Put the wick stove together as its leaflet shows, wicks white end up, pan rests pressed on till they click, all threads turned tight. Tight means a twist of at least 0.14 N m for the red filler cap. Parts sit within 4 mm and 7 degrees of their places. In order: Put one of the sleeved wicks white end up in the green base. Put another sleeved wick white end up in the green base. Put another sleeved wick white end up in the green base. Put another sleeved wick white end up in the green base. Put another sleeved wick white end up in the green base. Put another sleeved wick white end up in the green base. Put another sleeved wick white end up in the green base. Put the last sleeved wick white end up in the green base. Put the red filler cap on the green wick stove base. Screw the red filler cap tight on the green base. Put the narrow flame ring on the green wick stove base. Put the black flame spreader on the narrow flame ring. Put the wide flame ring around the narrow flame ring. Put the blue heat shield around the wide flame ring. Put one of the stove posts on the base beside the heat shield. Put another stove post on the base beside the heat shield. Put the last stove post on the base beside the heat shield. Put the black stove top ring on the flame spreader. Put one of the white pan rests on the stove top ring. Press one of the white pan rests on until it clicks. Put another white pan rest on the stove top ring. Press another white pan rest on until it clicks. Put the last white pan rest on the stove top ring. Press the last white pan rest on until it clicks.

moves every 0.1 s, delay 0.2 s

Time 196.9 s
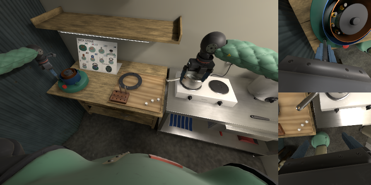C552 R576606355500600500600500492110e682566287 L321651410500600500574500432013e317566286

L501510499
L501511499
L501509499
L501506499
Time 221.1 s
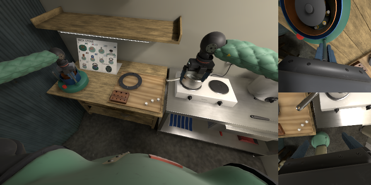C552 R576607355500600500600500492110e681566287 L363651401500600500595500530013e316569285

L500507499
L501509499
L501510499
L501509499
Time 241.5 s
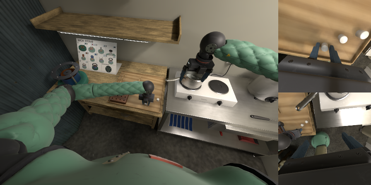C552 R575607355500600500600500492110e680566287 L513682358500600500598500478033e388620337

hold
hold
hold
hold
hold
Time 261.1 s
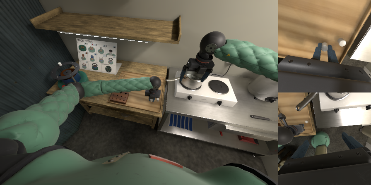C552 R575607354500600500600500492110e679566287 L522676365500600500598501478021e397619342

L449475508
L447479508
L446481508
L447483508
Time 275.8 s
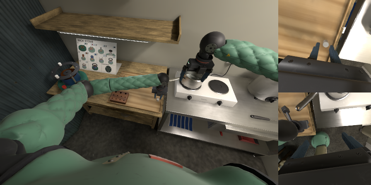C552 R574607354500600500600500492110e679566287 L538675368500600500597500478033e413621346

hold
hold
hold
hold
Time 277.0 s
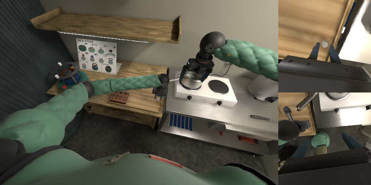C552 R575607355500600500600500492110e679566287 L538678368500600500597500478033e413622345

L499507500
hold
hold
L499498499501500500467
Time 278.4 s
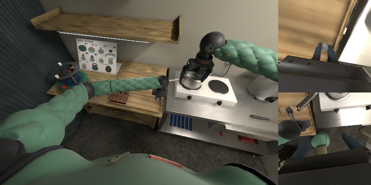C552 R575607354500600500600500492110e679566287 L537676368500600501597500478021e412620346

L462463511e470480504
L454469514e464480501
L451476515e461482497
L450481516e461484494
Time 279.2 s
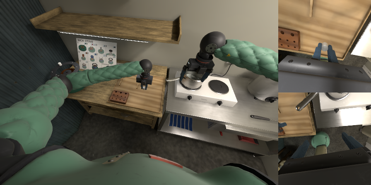C552 R575607354500600500600500492110e680566287 L503654379500600500597500478021e380605342

L448485516
L448486516e467482486
L448485517e469481486
L448485517e471482485
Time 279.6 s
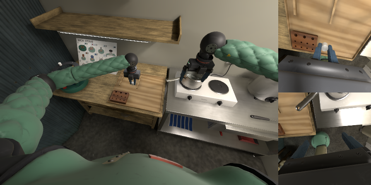C552 R575607354500600500600500492110e680566286 L478647388500600500597500478021e363597335

L449486515e473484484
L449485515e475485484
L447484517e475483484
L448485516
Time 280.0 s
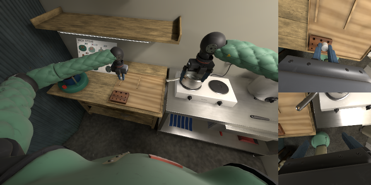C552 R575607354500600500600500492110e680566286 L459642394500600500597500478021e349589327

L448485517
L449485516
L448485517
L449485516
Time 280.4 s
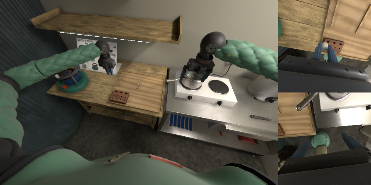C552 R575607355500600500600500492110e681566286 L434635402500600500597500478021e339582318

L449485516
L450485516e490486492
L449485517
L448484517
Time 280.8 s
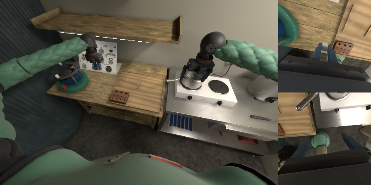C552 R576607355500600500600500492110e681566286 L412630410500600500597500478021e332576311

L449486515
L448486516
L450490516
L449497516
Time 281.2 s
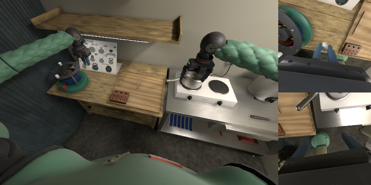C552 R576607355500600500600500492110e681566286 L392624416500600500597500478021e327571306

L452506515e502499504
L462520512e504504505
L476530508e506510506
L490528502e507512508
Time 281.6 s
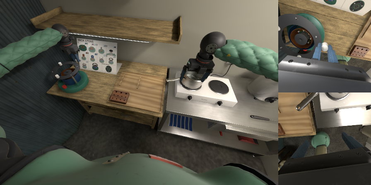C552 R576607355500600500600500492110e681566287 L371626423500600500597499478021e326570304

L498518499e506509507
L501507499
hold
hold
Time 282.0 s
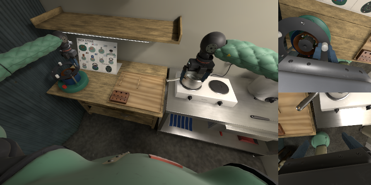C552 R576607355500600500600500492110e681566286 L366637424500600500597500478021e326572303

hold
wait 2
L502498499
L503497499
hold
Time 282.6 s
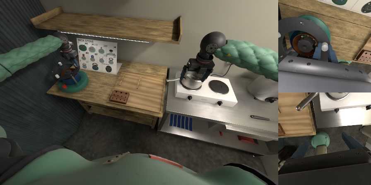C552 R576607355500600500600500492110e681566286 L366637425500600500597500478021e326572304

hold
hold
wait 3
L501499498
L500501498
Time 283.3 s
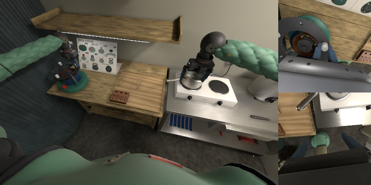C552 R576606355500600500600500492110e681566286 L367637425500600500597500478021e326572304

L500503498
L500504499
L501502499
L501500499
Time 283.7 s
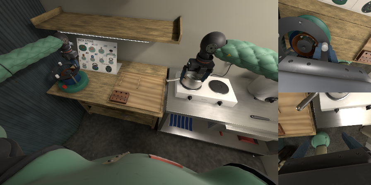C552 R576606355500600500600500492110e681566286 L366639425500600500597500478021e326573304

hold
hold
L501500498
L501502498500500500511
L501501499
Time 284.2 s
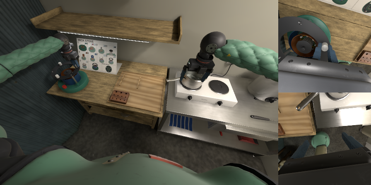C552 R576606355500600500600500492110e681566286 L366639425500600500597500478021e326573304

hold
L501498499
hold
hold
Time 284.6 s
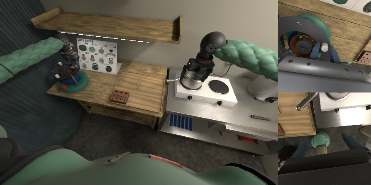C552 R576607355500600500600500492110e681566286 L366640425500600500597500478032e327573304

L501493499500500499540
L500485499501501498540
L499474500502504496540
L496467502502506493538
L486472510503508491500
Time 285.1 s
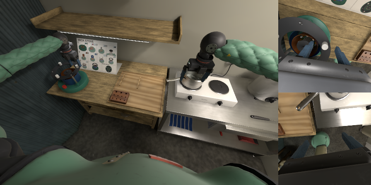C552 R576606355500600500600500492110e681566286 L366633425505600502596496474075e326572303

L477485517503509490500
L477506517503509490500
L482521513502507492500
L491522506502504495500
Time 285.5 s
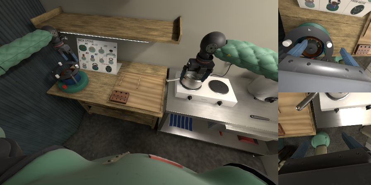C552 R576606355500600500600500492110e681566287 L358629431518598504592485463110e326572303

L497514502501503497500e507505508
L500505499e506502507
Le506503507
hold
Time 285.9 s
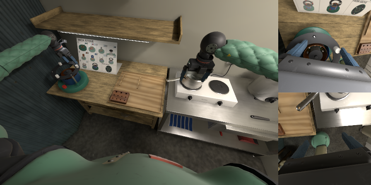C552 R576607354500600500600500492110e682566286 L355637433524597504589480458110e327574304

hold
L502502499
L502505498
L502508498501500501500
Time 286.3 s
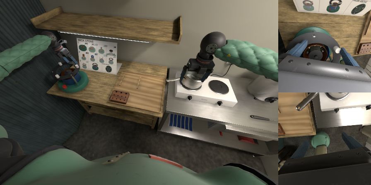C552 R576607355500600500600500492110e681566286 L356638433524597504589480458110e327574304

L501510498
L501513498
L501517499500500501500
L501518499
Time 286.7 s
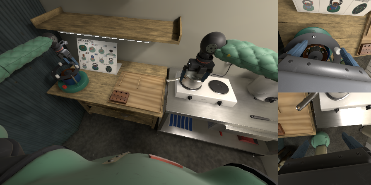C552 R575607355500600500600500492110e680566288 L355639434523597505589482458110e326575305

hold
hold
hold
L500510498
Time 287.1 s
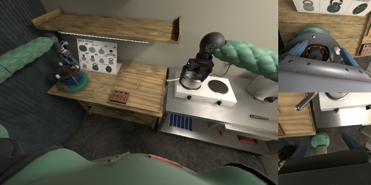C552 R575607356500600500600500492110e680567288 L355639434522597505589482458109e327575306

L500504498
L500497498500500499500
L500491498
L501490497500500499500
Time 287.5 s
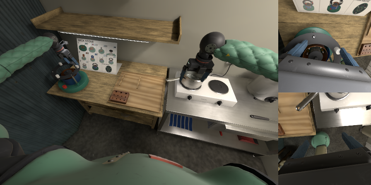C552 R576607355500600500600500492110e681566287 L355639433522597505589482458110e327575305

hold
hold
hold
hold
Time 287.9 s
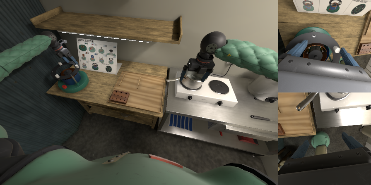C552 R576606354500600500600500492110e681566286 L356636432523597504589481458110e327574304

hold
hold
hold
hold
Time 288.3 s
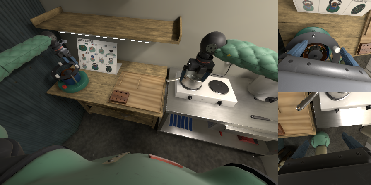C552 R576607355500600500600500492110e681566286 L356637433523597504589481458110e327574304

hold
L500495493500499501500
L499492485499498502500
L497487472499496504500
L495482461499494505500
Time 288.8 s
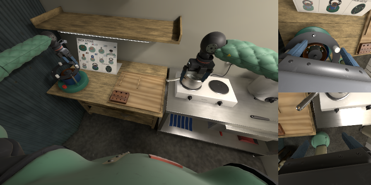C552 R576607355500600500600500492110e681566286 L356636431522597504589481459110e325573301

L494479453498493506500
L494477449497492507500
L495476448497492507500
L495477449498492507500
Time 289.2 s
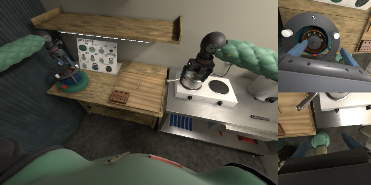C552 R576606354500600500600500492110e682566286 L354629414514599504594488468110e316565286

L494478451498493507500
L495480457497494505500
L497485468498495504500
L498491480499497503500
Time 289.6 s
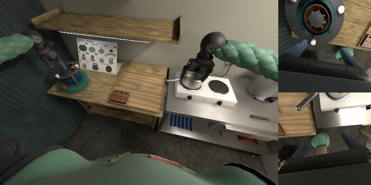C552 R576607355500600500600500492110e681566287 L351619391502600501598498480110e310555270

L500495490499499501500
L501497497
hold
hold
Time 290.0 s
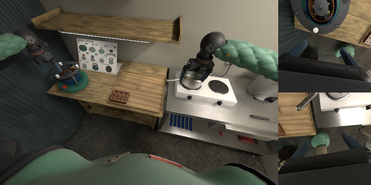C552 R576607355500600500600500492110e681566287 L350617386500600500598500482110e309553266

hold
hold
hold
hold
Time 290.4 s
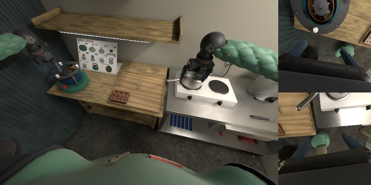C552 R576607355500600500600500492110e681566287 L350617386500600500598500482110e309553266

hold
hold
hold
hold
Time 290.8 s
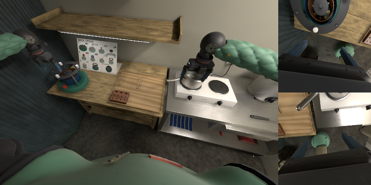C552 R576607355500600500600500492110e681566287 L350617386500600500598500482110e309553266

hold
hold
hold
hold
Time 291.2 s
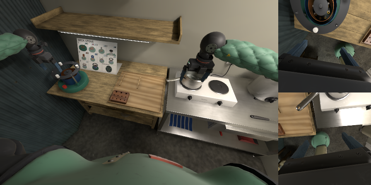C552 R576607355500600500600500492110e681566287 L350617386500600500598500482110e309553266

done
